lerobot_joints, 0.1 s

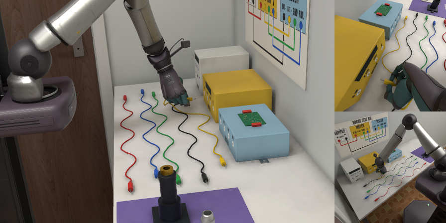R joints -8 55 39 100 102 -55 14, 519 239 33, 42 37 -83, 1 -91 -40, 2, tips 18 34 107, 19 58 108, 7 45 63, -10 43 56, -22 42 51. Torso joints 685. Base. Camera 343 -1234 608, 6 92 -38, 99 -10 -7
{"j1.pos": -8.0, "j2.pos": 54.9, "j3.pos": 38.7, "j4.pos": 100.3, "j5.pos": 102.2, "j6.pos": -55.4, "j7.pos": 13.9, "grip.pos": 3, "thumb_x.pos": 18.4, "thumb_y.pos": 33.9, "thumb_z.pos": 106.6, "index_x.pos": 18.6, "index_y.pos": 57.8, "index_z.pos": 107.8, "middle_x.pos": 6.5, "middle_y.pos": 44.8, "middle_z.pos": 62.8, "ring_x.pos": -10.4, "ring_y.pos": 42.6, "ring_z.pos": 56.0, "little_x.pos": -21.9, "little_y.pos": 41.7, "little_z.pos": 50.6, "t1.pos": 684.9, "forward.pos": 0.0, "left.pos": 0.0, "turn_left.pos": 0.0}

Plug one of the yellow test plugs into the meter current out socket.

{"j1.pos": -7.4, "j2.pos": 56.7, "j3.pos": 38.5, "j4.pos": 95.8, "j5.pos": 103.1, "j6.pos": -56.0, "j7.pos": 10.3, "grip.pos": 0, "thumb_x.pos": 19.0, "thumb_y.pos": 38.6, "thumb_z.pos": 104.9, "index_x.pos": 19.4, "index_y.pos": 53.4, "index_z.pos": 105.5, "middle_x.pos": 6.5, "middle_y.pos": 44.6, "middle_z.pos": 63.4, "ring_x.pos": -10.1, "ring_y.pos": 42.2, "ring_z.pos": 56.1, "little_x.pos": -21.5, "little_y.pos": 41.5, "little_z.pos": 50.7, "t1.pos": 684.9, "forward.pos": 0.0, "left.pos": 0.0, "turn_left.pos": 0.0}
